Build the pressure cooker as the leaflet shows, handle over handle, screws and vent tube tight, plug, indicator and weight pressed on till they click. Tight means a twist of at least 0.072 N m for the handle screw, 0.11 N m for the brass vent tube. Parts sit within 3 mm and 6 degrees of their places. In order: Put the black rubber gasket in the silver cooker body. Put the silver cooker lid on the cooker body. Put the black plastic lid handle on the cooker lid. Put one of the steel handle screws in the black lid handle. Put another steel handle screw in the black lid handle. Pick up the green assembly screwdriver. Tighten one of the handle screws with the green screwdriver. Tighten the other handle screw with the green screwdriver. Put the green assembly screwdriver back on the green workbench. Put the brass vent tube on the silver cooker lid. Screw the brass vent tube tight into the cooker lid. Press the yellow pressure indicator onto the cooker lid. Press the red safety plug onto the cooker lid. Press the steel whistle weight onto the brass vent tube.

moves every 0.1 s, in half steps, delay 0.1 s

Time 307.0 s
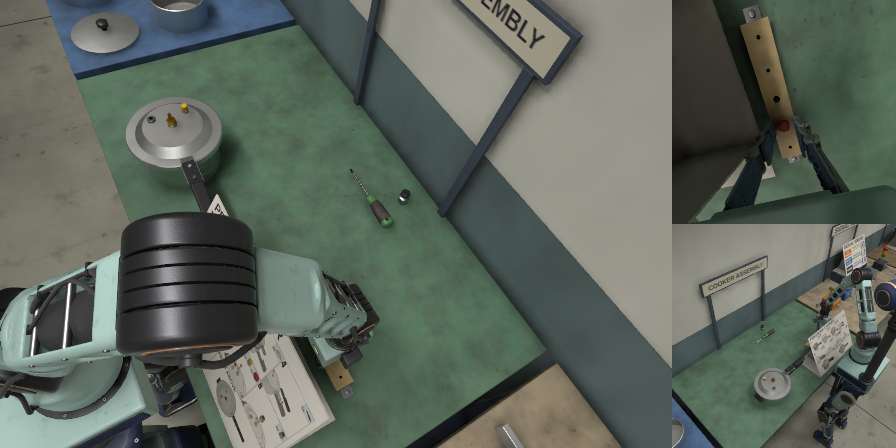C560 R524718298500600500587500550032e484573278

hold
R500500500500500500468
hold
hold
hold
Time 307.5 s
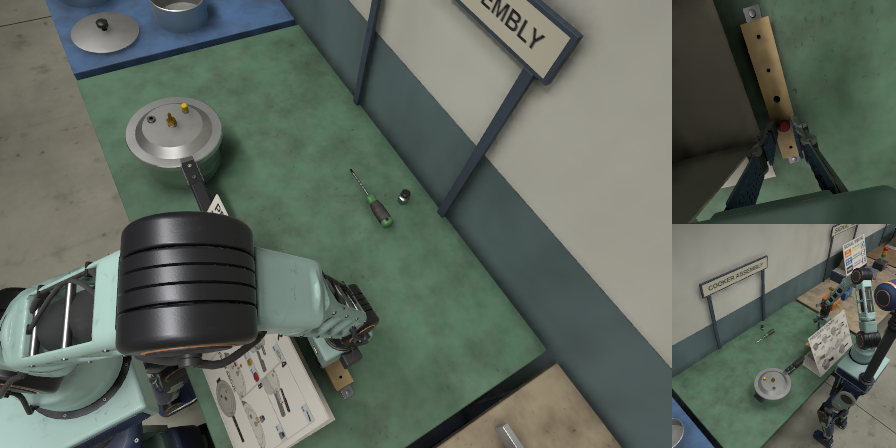C560 R524718298500600500587500550026e484573278

hold
hold
hold
hold
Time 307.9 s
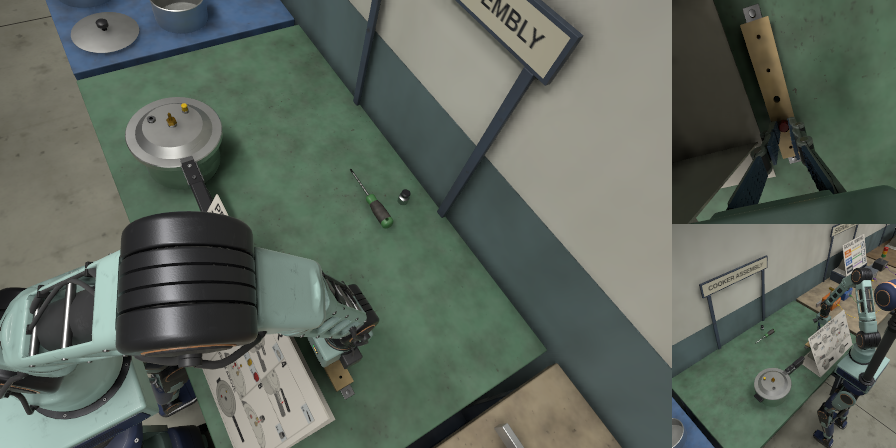C560 R524718298500600500587500550017e484573278

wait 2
R500494500
R500486500
R500474502
R498466508
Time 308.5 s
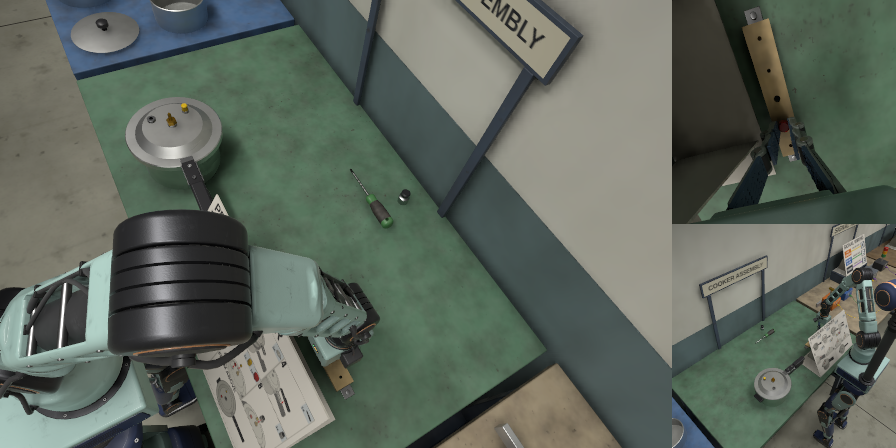C560 R524716298500600500587500550017e483572277

R493458525
R486454546
R476456573
R468458595
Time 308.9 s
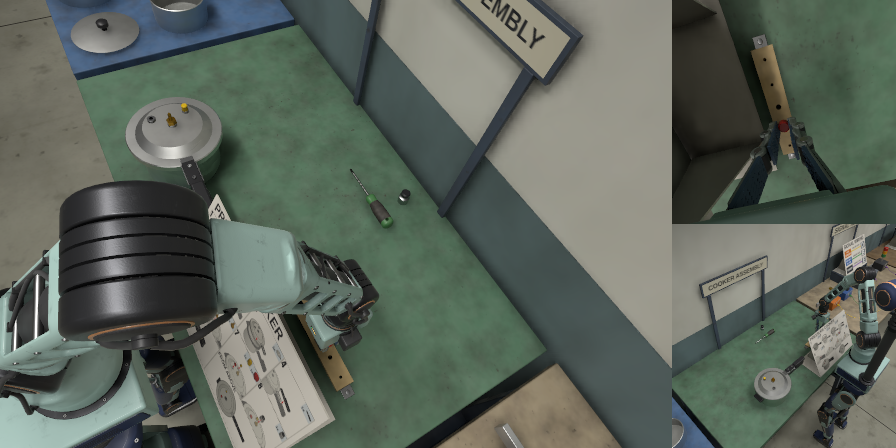C560 R522706305500600500587500550017e477567279

R461462606
R456466609
R452468610
R449470608
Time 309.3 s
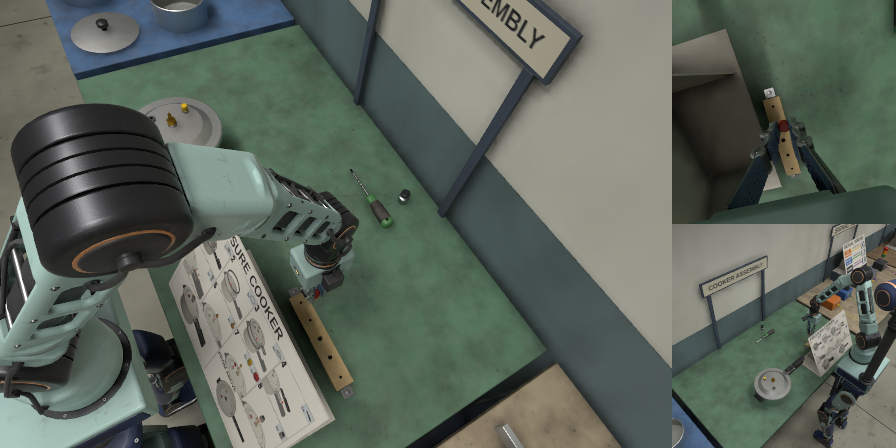C560 R513698329501600500587500550017e471562290

R445470605
R443470605
R440470600
R434470599
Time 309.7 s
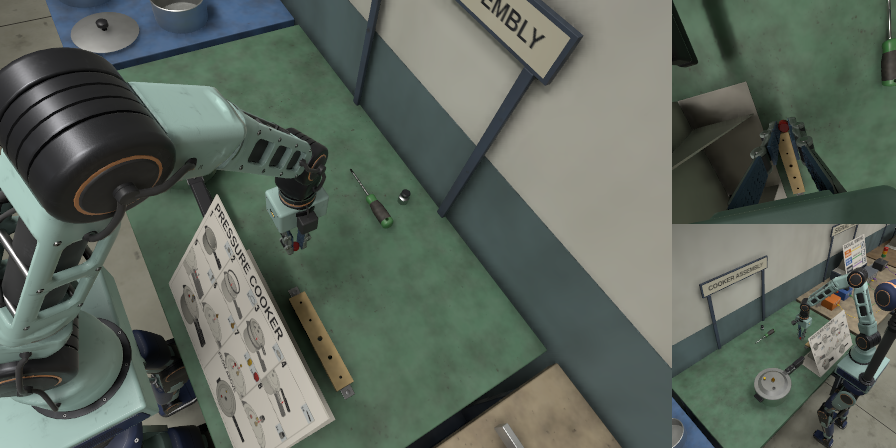C560 R501691352501600500587500550017e465561300

R430470598
R428470597
R426470591
R422470588
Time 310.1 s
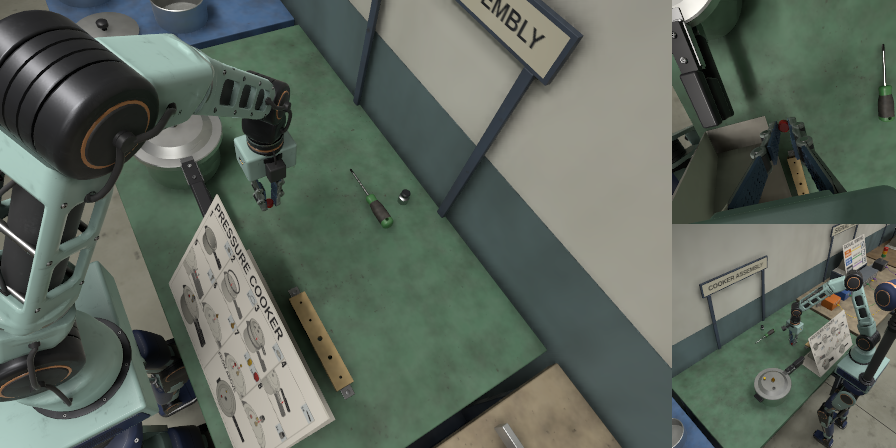C560 R485684373501600500587500550017e460560309

R419470585e488508536
R417470583e488510538
R411470581
R408470579
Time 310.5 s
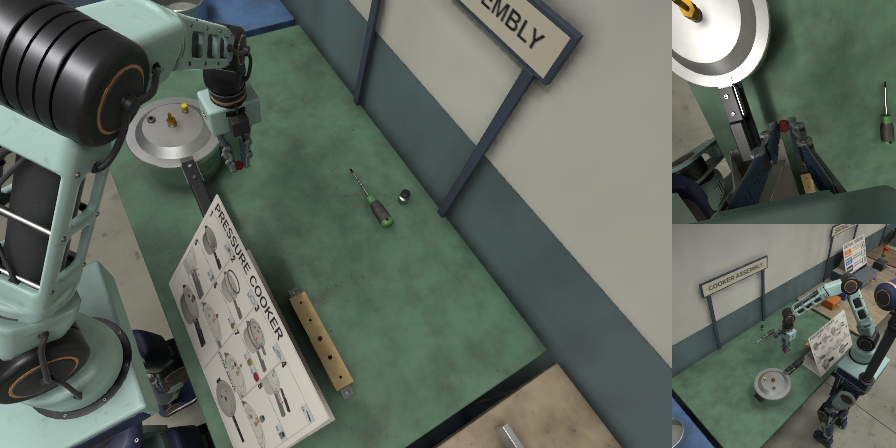C560 R467678392500600500587500549017e456562317

R407470572
R405470570502498502500
R400474569
R398478566
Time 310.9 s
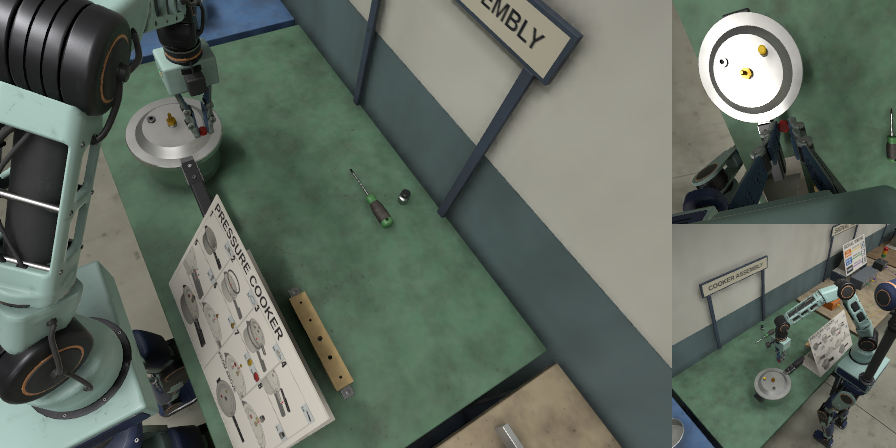C560 R446671408500600500587500550017e451565327

R399492561
R398508556
R408528550
R422538539
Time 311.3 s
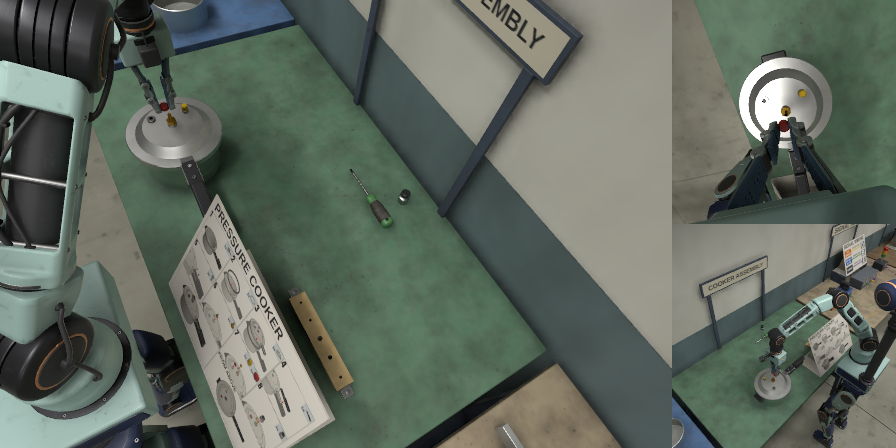C560 R424671421500600500587500550017e443571339

R446534525
R468524516
R486512507
R496504501500500500500
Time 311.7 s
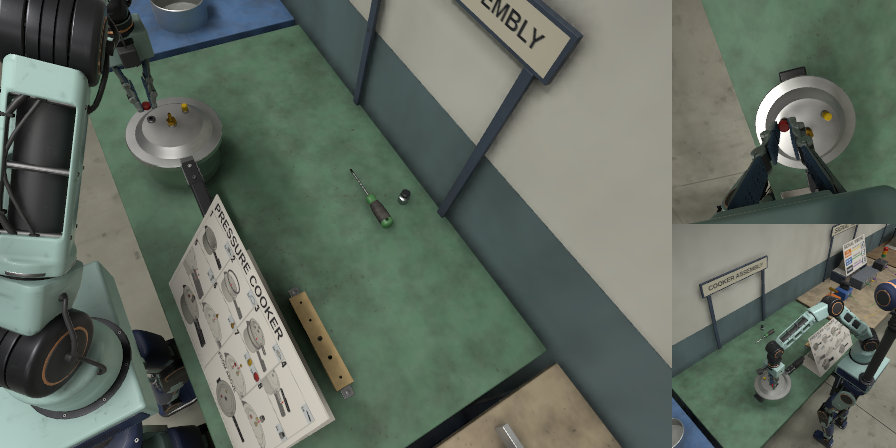C560 R414677427500600501587500550017e437577347

hold
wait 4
R502502498
R505506495
R506512491
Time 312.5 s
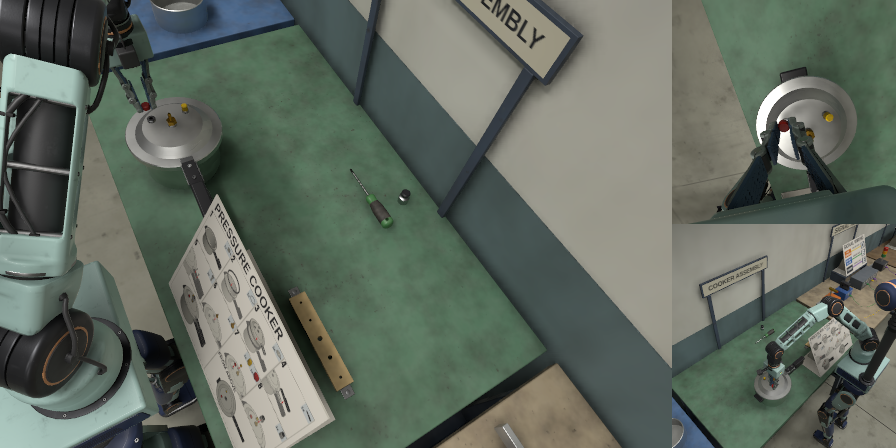C560 R414677426500600500587500550017e437577348

R506514491
R506512493
R503508497
hold
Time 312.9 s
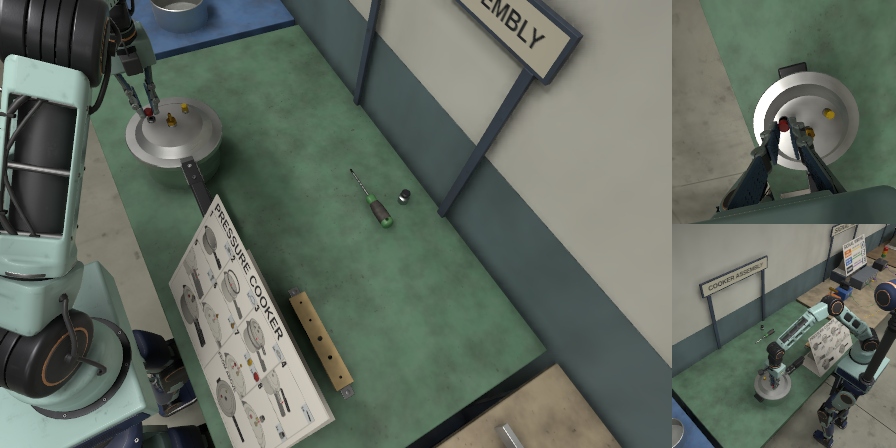C560 R415680425500600501587500550017e438577347

R500502498
hold
hold
R500502500
R500504500
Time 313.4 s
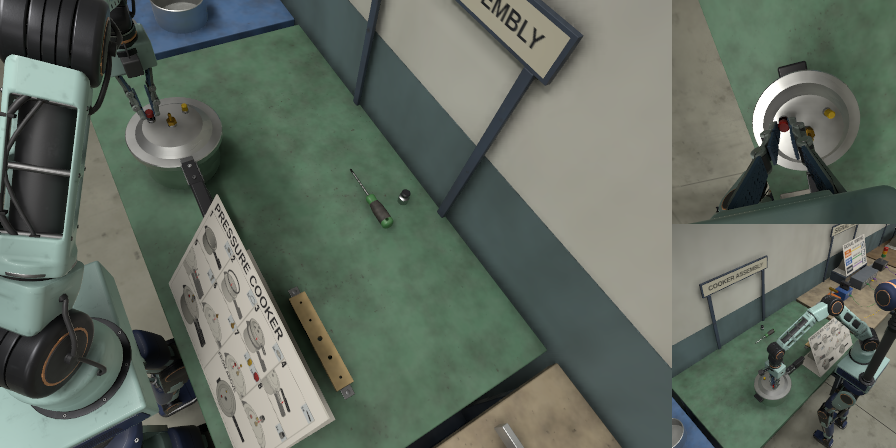C560 R415680424500600501587500550017e438577347

R500508500
R500510500
R500510500
R500510500
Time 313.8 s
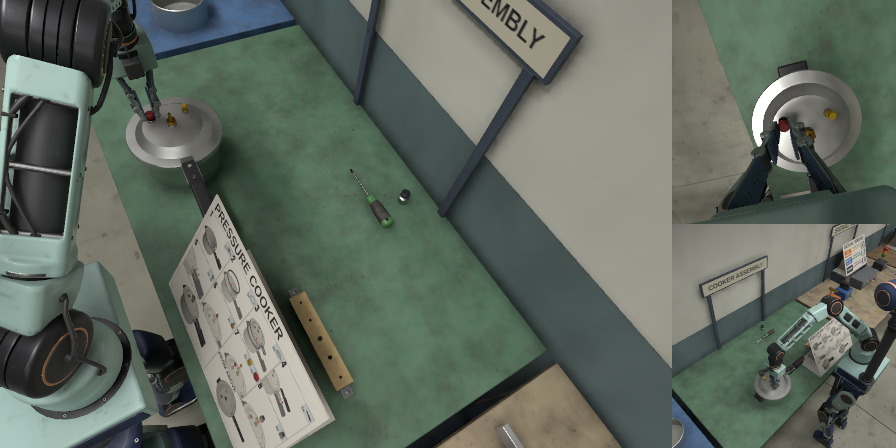C560 R415682424500600500587500550017e438577347

R502510500
hold
R502504498
hold
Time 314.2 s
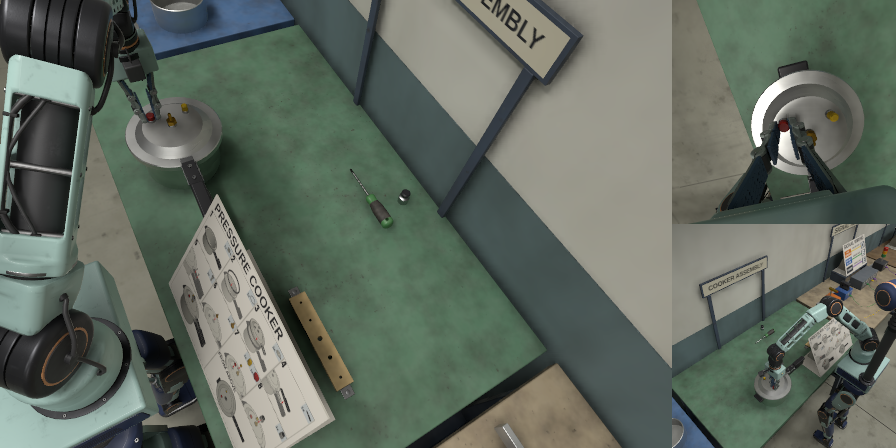C560 R415683425499600501587500550017e438578348

hold
R502506498
R502510498
R502514498
R502518498
R502522498
R502526498
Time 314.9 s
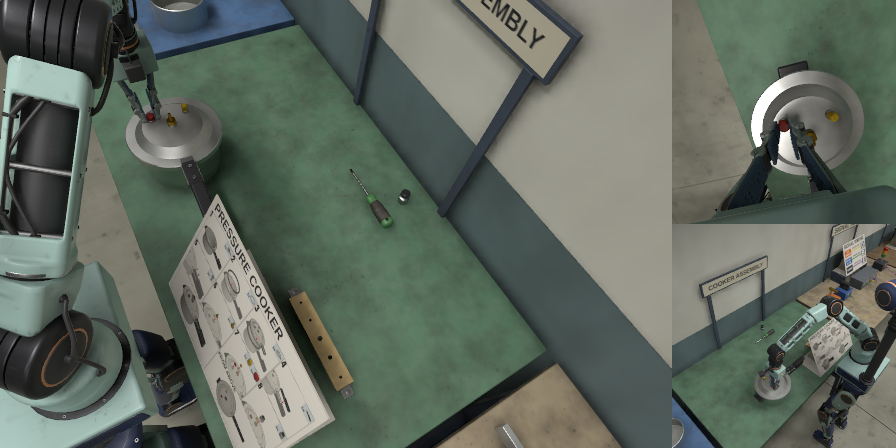C560 R415683425499600501587500550017e438578348

R502528498
R502532498
R502536498
R502540498
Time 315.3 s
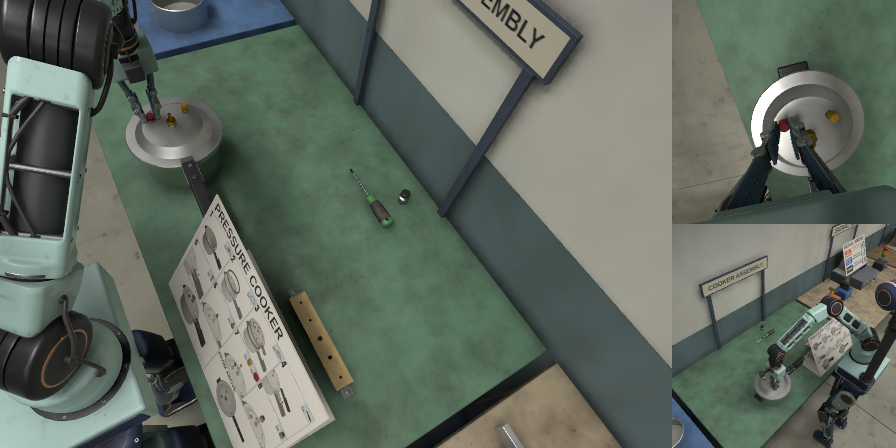C560 R415684425500600502587500550017e438578348

R501504504500500500500
hold
hold
R500504502
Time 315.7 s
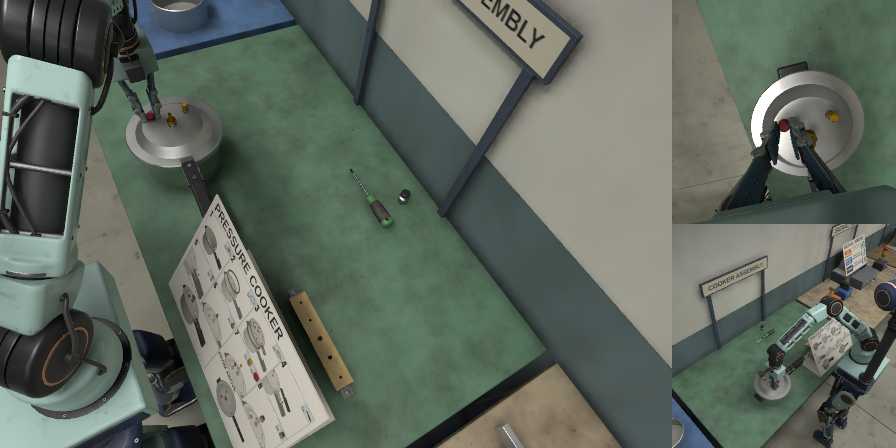C560 R415684425499600501587500550017e438578348

hold
hold
R500504502500500500500
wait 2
R500502502500500500514
hold
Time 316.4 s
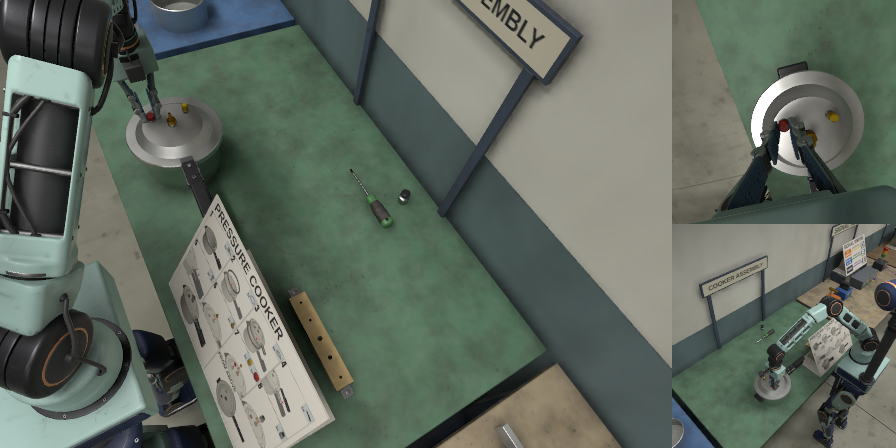C560 R415684425500600501587500550017e438578348

hold
hold
hold
hold
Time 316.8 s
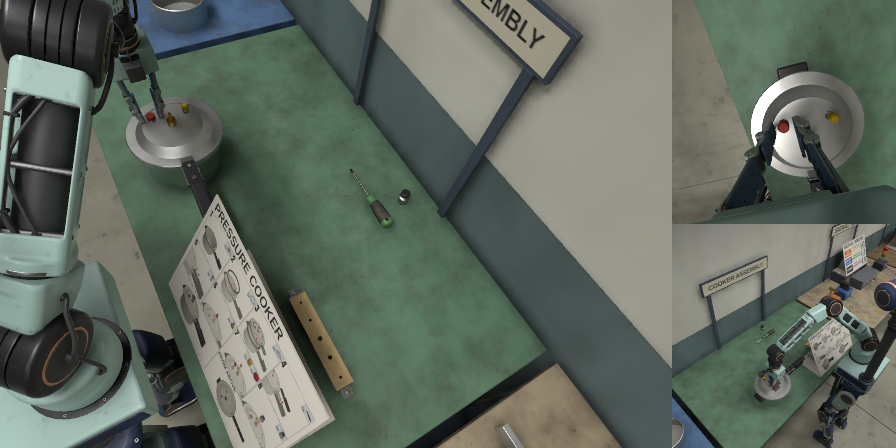C560 R415684425500600501587500550032e438578348

R500494500
R502486500
R511472498500502500500
R525462497500506500518
R553454493502514498500
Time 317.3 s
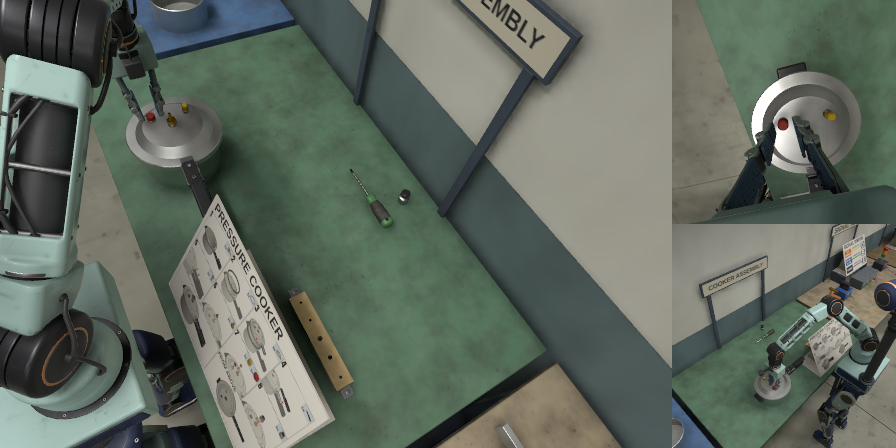C560 R416681425500600501587500549032e438577347

R578456490502520498500
R601464487503526496500
R614478485503530496500
R618496484503532496500
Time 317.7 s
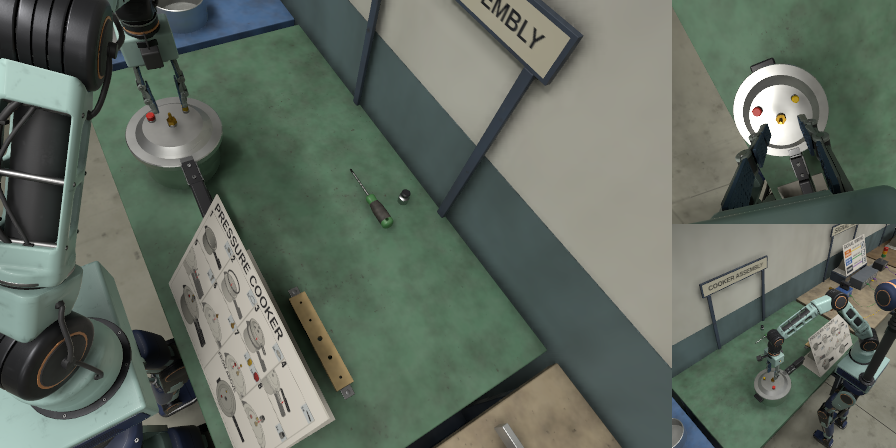C560 R428672423501600503592498539050e442571340

R622512483503532496500
R620524482503530496500
R618530484505530497500
R616532484505532497500
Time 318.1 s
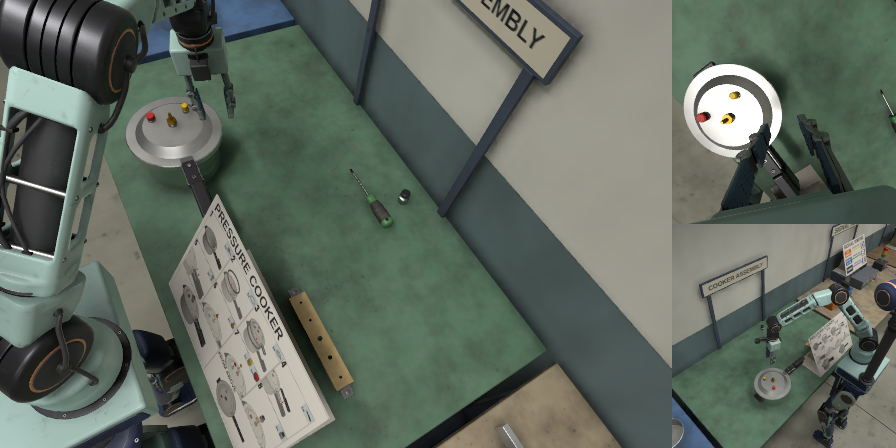C560 R458673419505600505599495513050e450570335

R618534482505532497500
R616534482505530497500
R618534482505530497500
R620534482507530497500
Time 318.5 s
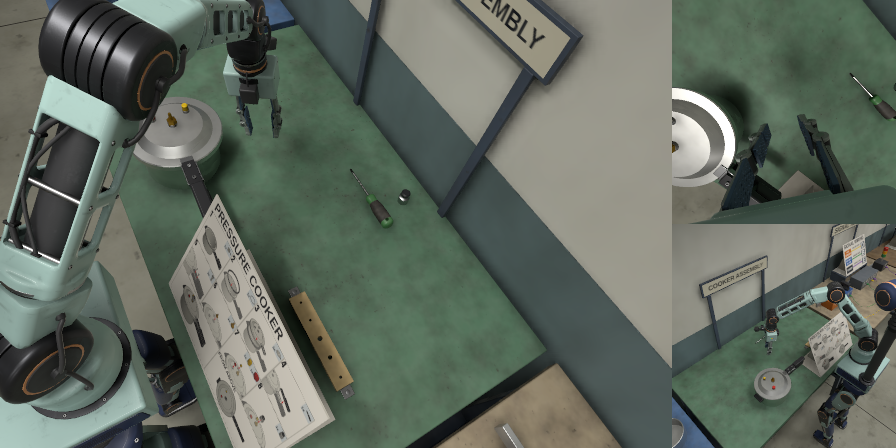C560 R483680415507599507599493490050e458573334

R620536484507530497500
R618536484507532497500
R616534484507530497500
R618534482507530497500
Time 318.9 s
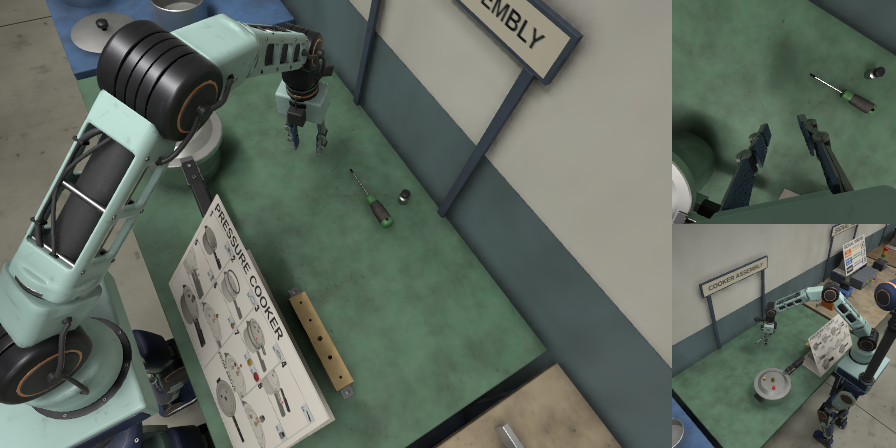C560 R509688411510599509594493467050e468580335

R616534484507530497500
R614534483507530497500
R618534484509530498500
R618534484509530498500
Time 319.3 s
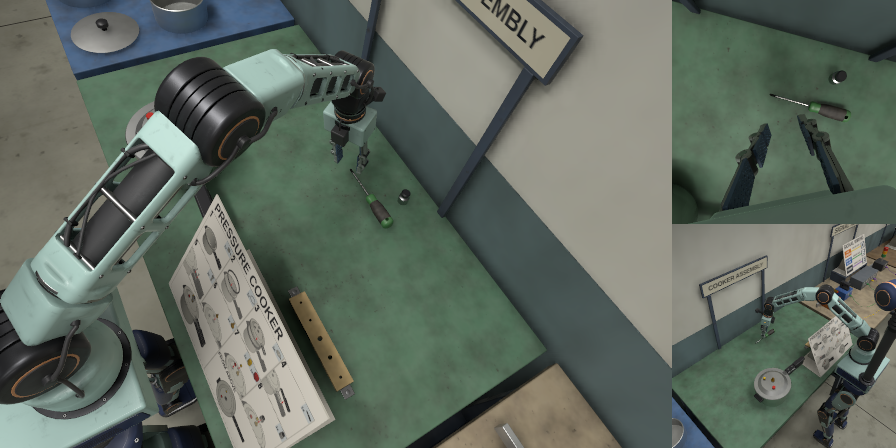C560 R535695407514598511584495445050e478591335

R618534484509530498500
R609532486509528498500
R595528487507524497500
R568520490505518497500
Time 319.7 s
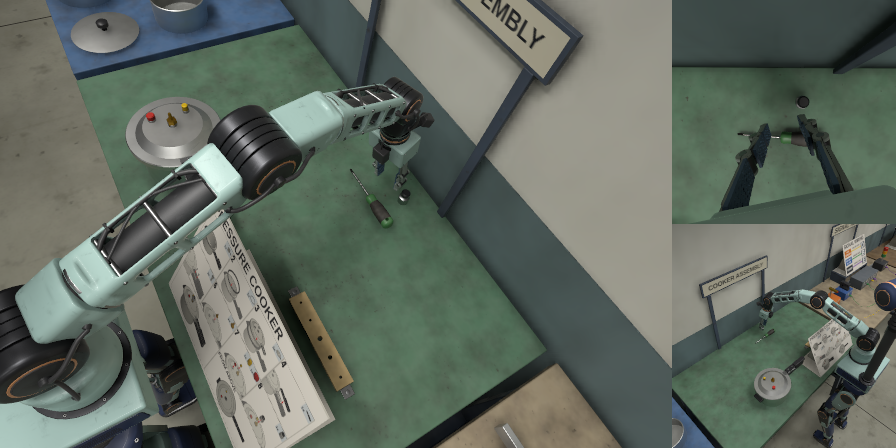C560 R560703403516598513569498428050e489608336

R542512497504512499500
R520504500
hold
hold
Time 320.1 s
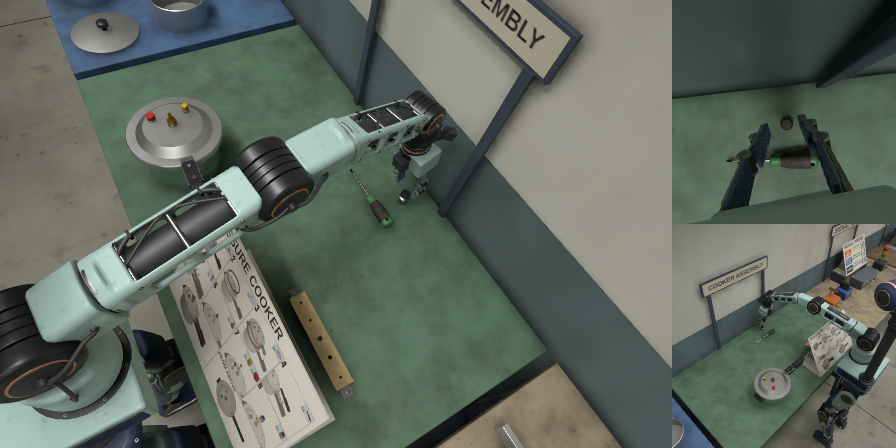C560 R571706402518597514562500422050e493621336

hold
hold
hold
hold
R500512498
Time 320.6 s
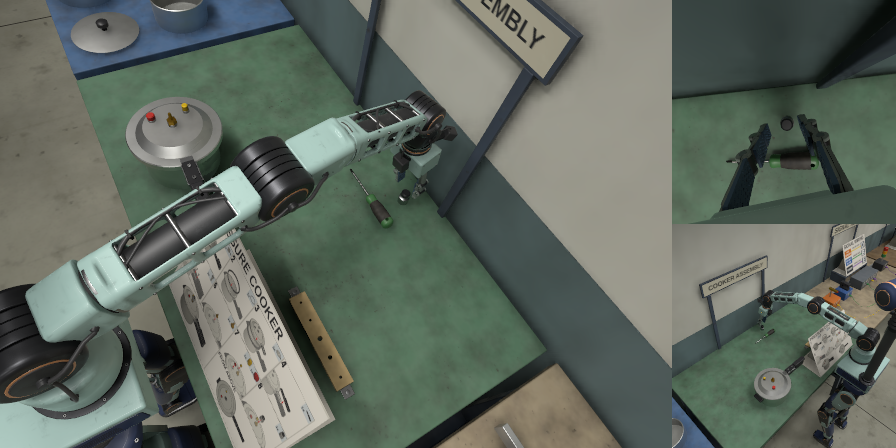C560 R571706402518597514562500422050e493620336

R502524498
R502538498
R502544498
R500548498
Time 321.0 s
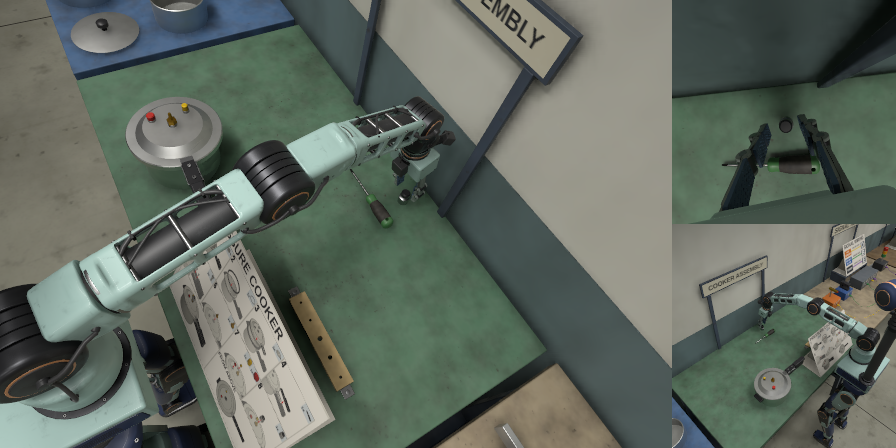C560 R571710402518597514562500422050e493623336

R500542498
R500532500
R500520500
hold
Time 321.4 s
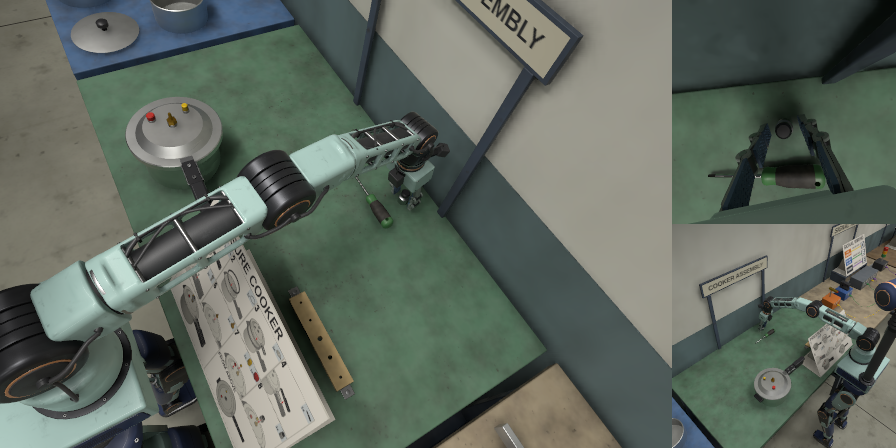C560 R571719401518597514562500422050e494628337

R500506500
R500506500500500500500
hold
hold
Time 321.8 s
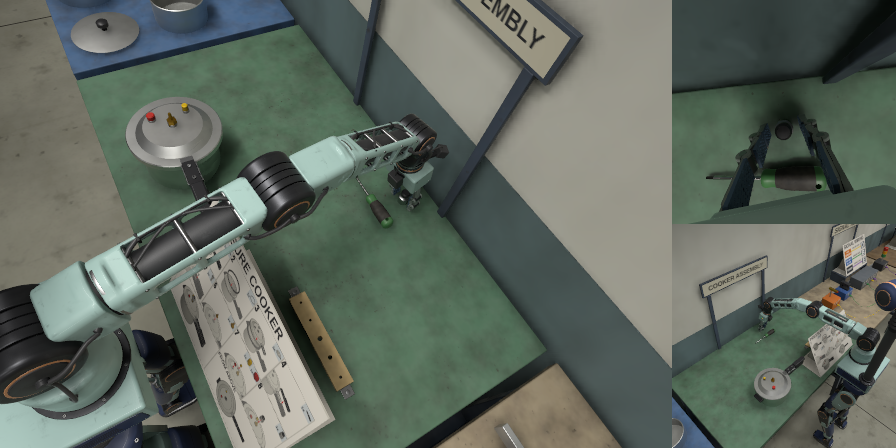C560 R571720401519597515562500422050e494629337

R500506500500500500490
R500506500500500500490
R500506500500500500490
R498508500500500500490
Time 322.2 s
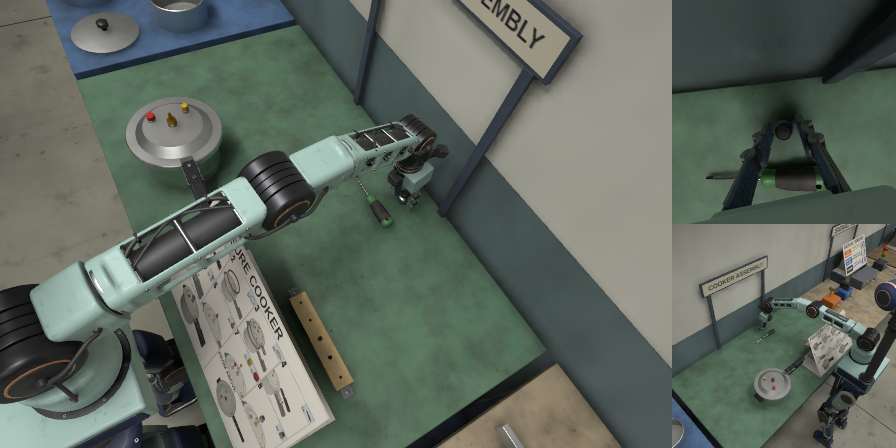C560 R571720401519597515562500422039e494628337

R498506500500500500490
R498506500500500502490
R500506500500500502490
R500506500500500500490
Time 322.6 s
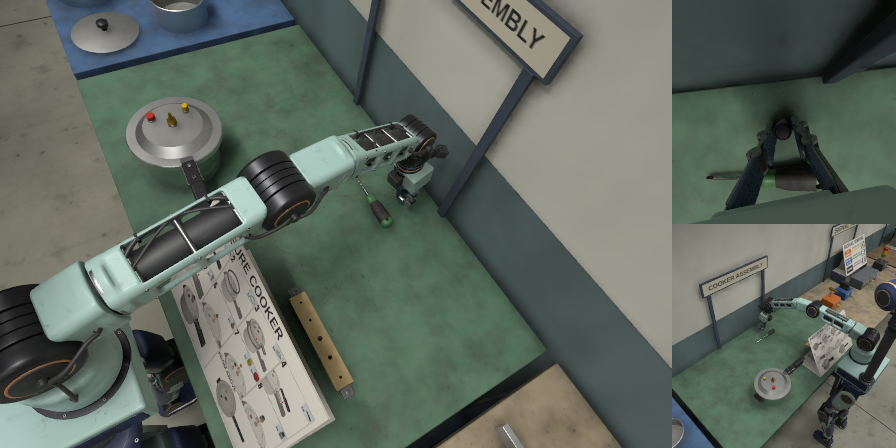C560 R571720401518597515562500422027e494628337

R500506500500500500490
R500506500500500500490
hold
hold
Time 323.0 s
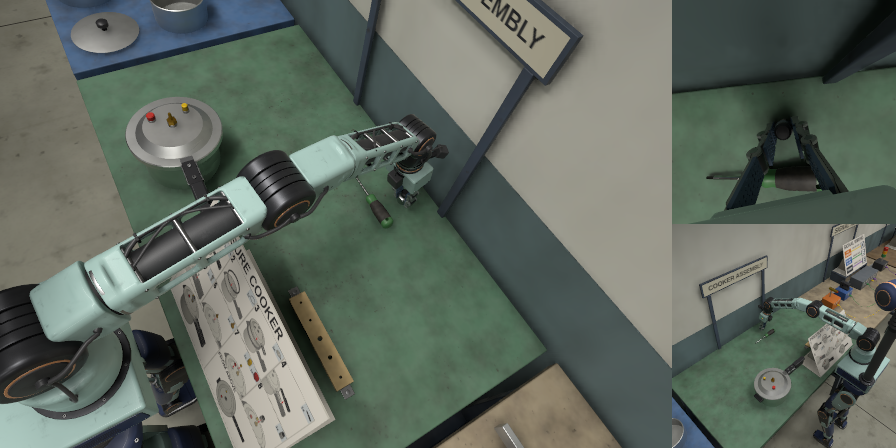C560 R571720401519597515562500422026e494628337

R500500500
R500492500
R498476500
R491458502
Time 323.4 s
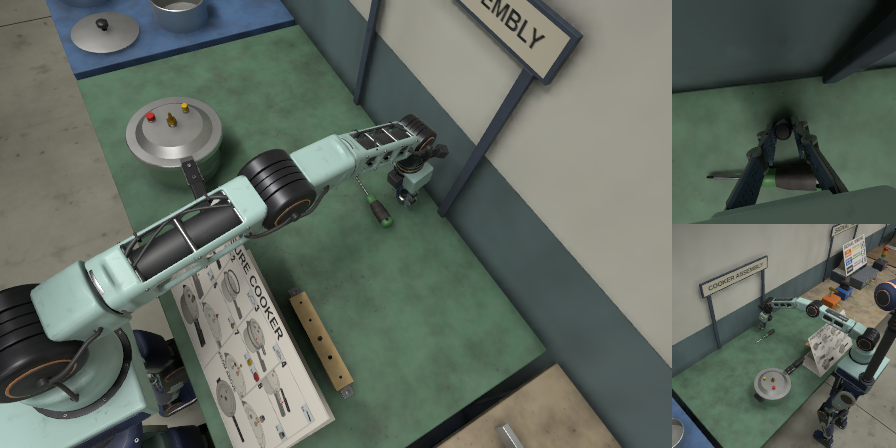C560 R571719401519597515562500422026e494627337

R472448504
R449446508
R421446514498502500500
R398450517e453400500
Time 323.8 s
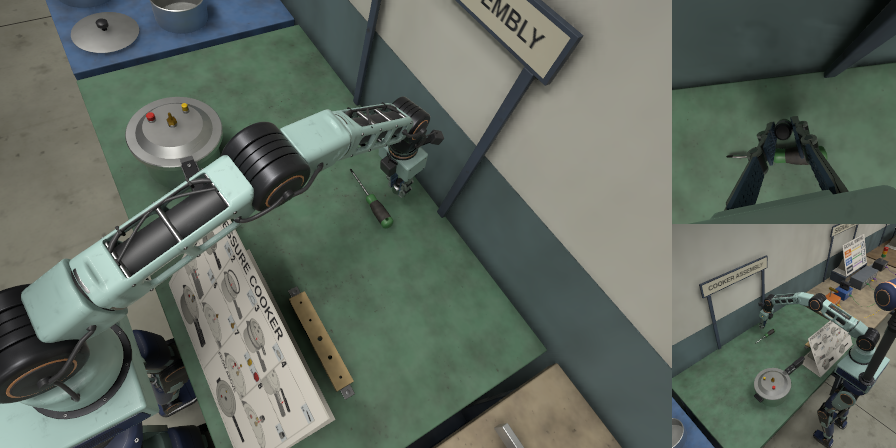C560 R563708403519597515562500422026e491613336

R386454519500502502500
R381458520500502502500
R379462519
R379464519498504502500
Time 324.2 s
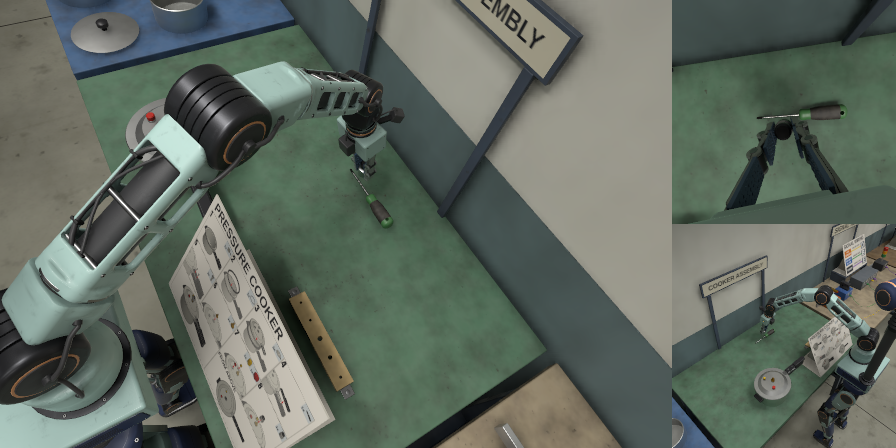C560 R538699407520597515561500421026e479592336

R381464520
R379462521500502502500
R383462520500502502500
R381464520
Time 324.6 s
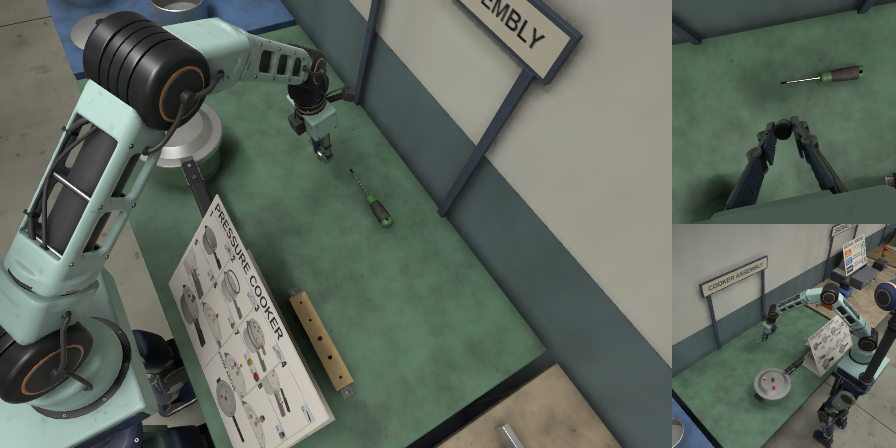C560 R512691412520597515559500419026e463578337

R381466520498502502500
R379464521498504500500
R379462521
R379464519500502500500
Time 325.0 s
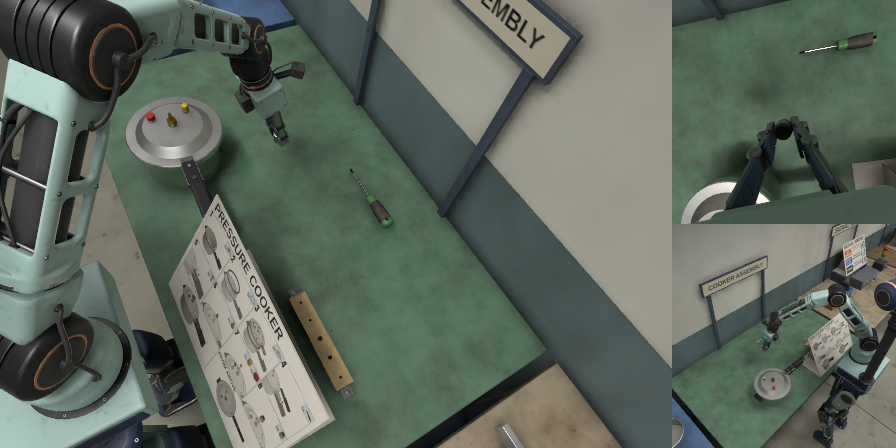C560 R486683416520597514557499418026e448570337

R379464519
R381466520500502502500
R379470521
R379476521500502500500
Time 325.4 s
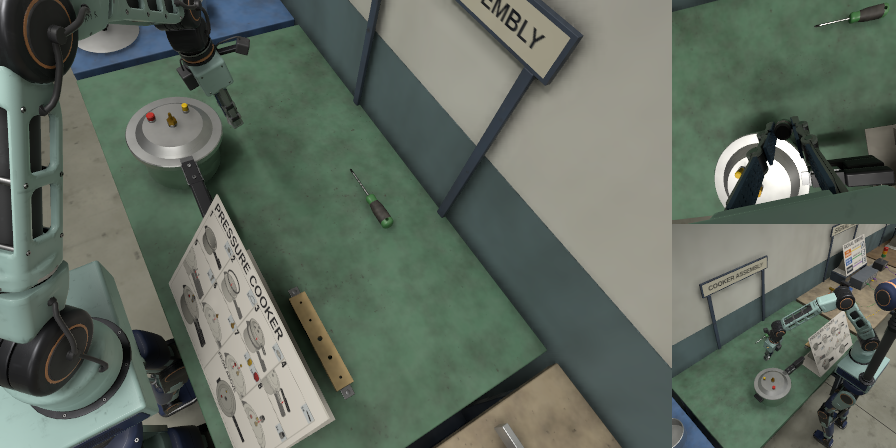C560 R459675421520597514556500417026e435566336

R387484521500502500500
R398490519500502500500
R426496513
R454498507
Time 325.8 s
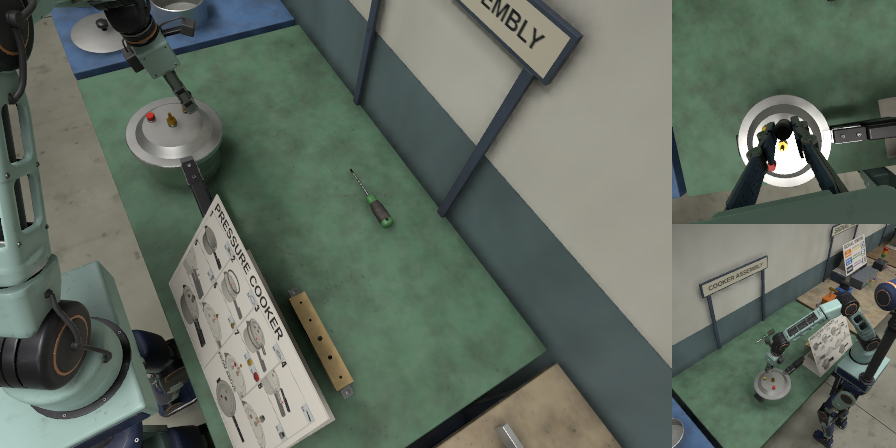C560 R435672425521597513555500416026e424566337

R479500502
hold
hold
hold
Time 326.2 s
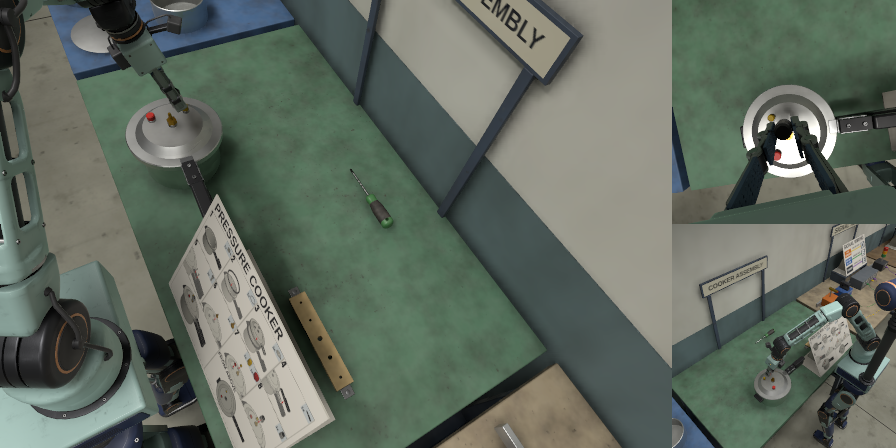C560 R431672426521597513555500416026e422567338

R500498500
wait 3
R495502497
R487506493
R480510488
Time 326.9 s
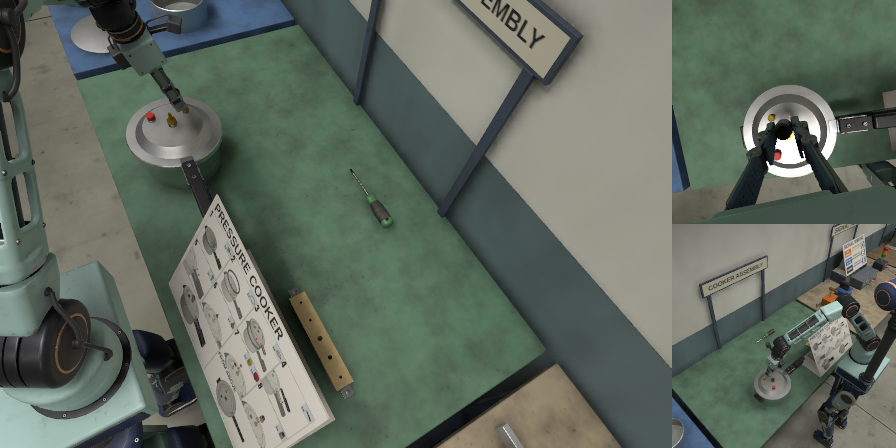C560 R431672426521597513555500416026e422566338

R479512485
R484512490
R491510494
hold
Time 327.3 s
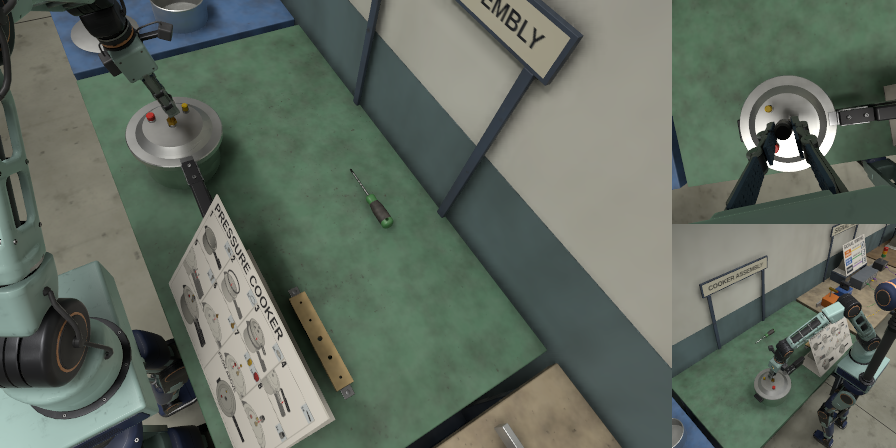C560 R427675423521597514555500417026e420566337

hold
R500500500
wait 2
R500502500
R500506500
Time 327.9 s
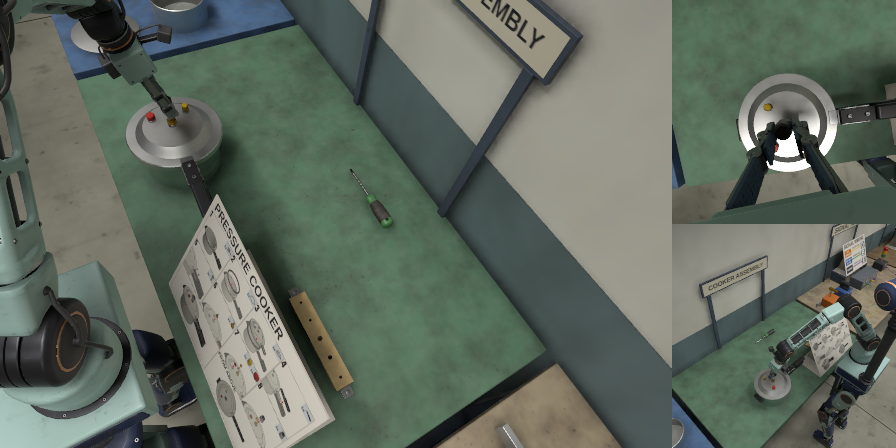C560 R427676423521597513555500416026e420566337

R500510500
R500512500
R500500502
R500500500
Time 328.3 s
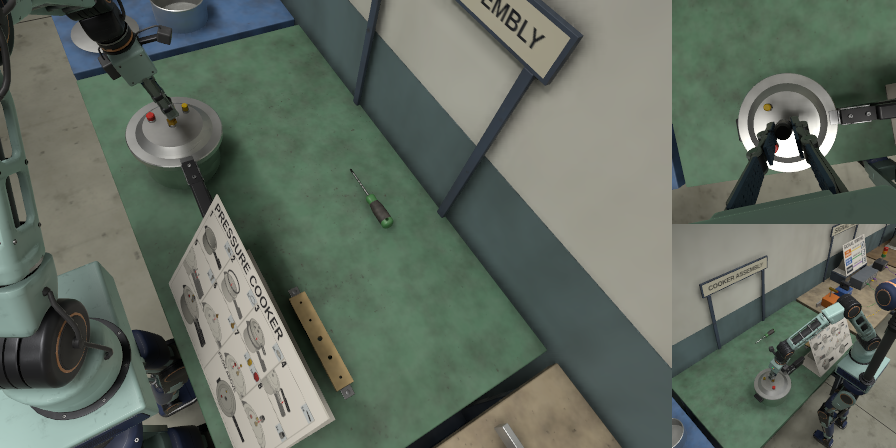C560 R427676423521597514555500416026e420566338

hold
hold
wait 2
R500498500
hold
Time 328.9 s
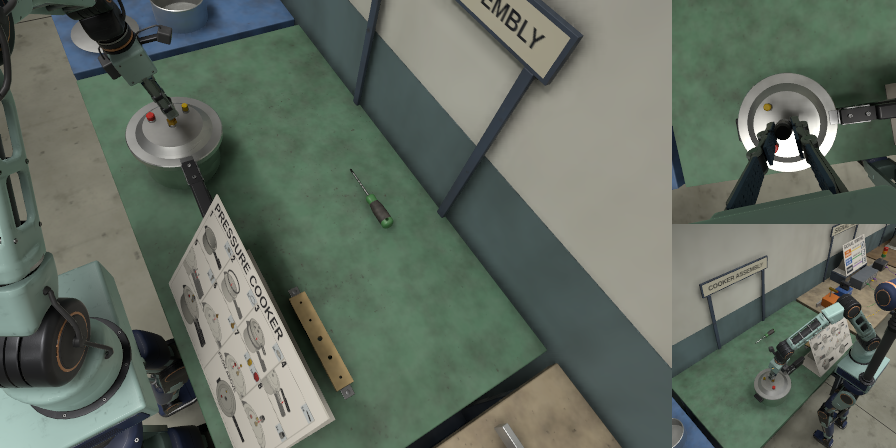C560 R427676423521597513555500416026e420566337

R498496500
hold
R498498498
hold
hold
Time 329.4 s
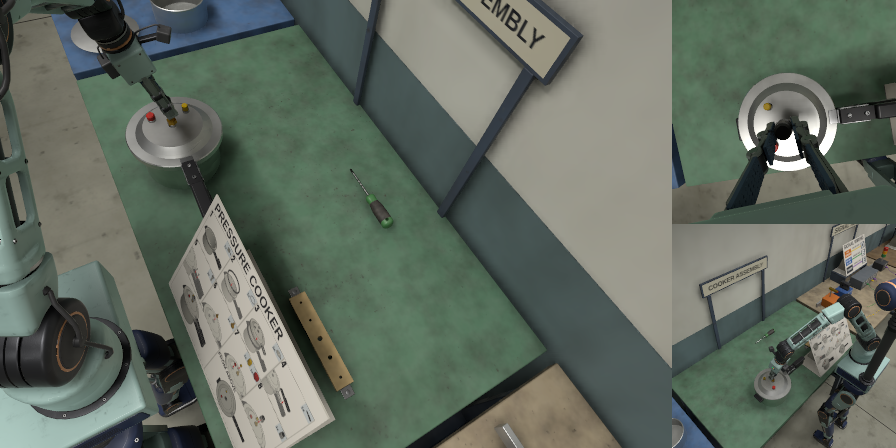C560 R426675423521597513555500416026e420566337

hold
R500504500
R500508500
R500510500
R500508500
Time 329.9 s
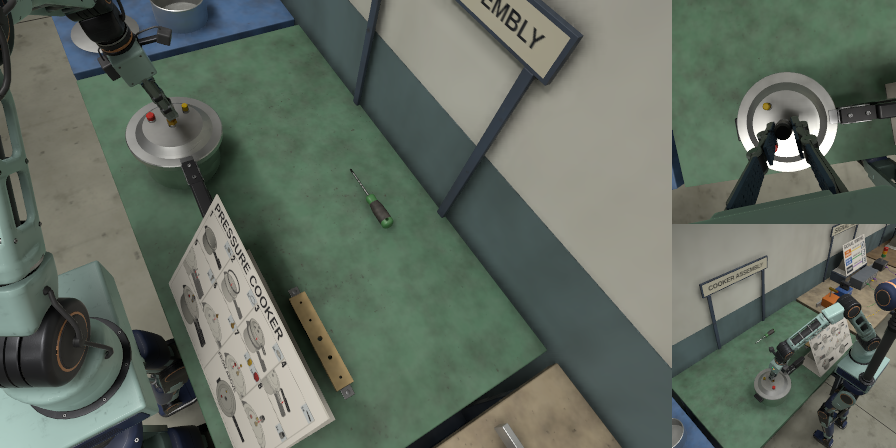C560 R426676423521597513555500416026e420566337

R500508500
R500508500
R500510500
R500510500
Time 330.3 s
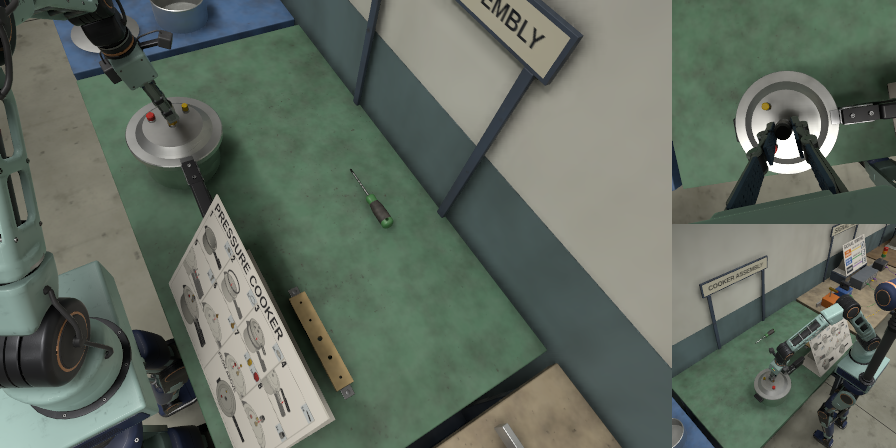C560 R426679423521597513555500416026e420567338

R500508500
R500508500
R500510500
R500510500
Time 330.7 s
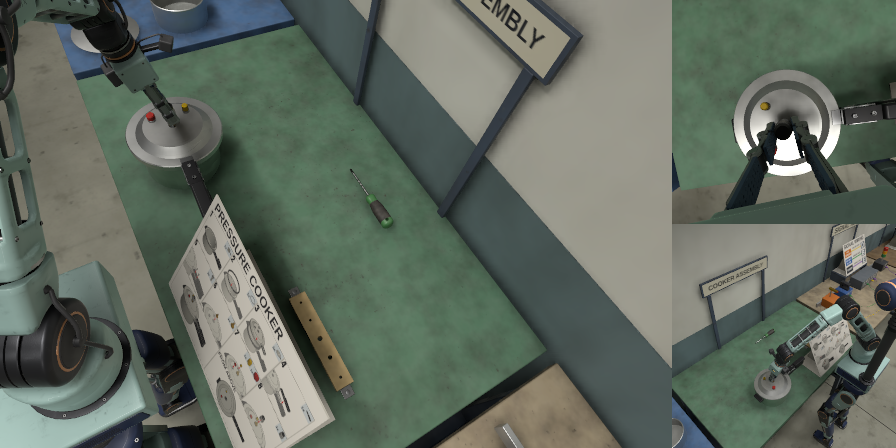C560 R426680423521597513555500416026e419567339

hold
R500500500
hold
hold
